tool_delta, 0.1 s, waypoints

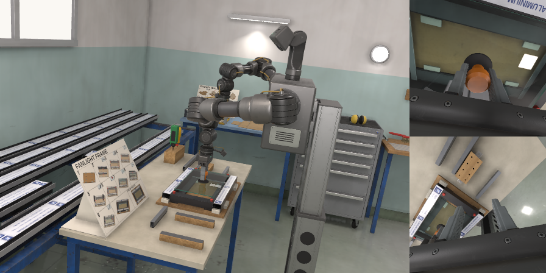R 142 466 2156, 0 100 -1, 79 0 61, 51. L 67 682 1835, 0 100 0, -26 0 -97, 35. Base. Camera 1593, 3 25 97, 99 -11 0

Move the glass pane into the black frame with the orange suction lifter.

R500499501500500500500 L500500508500499499465 B500500500
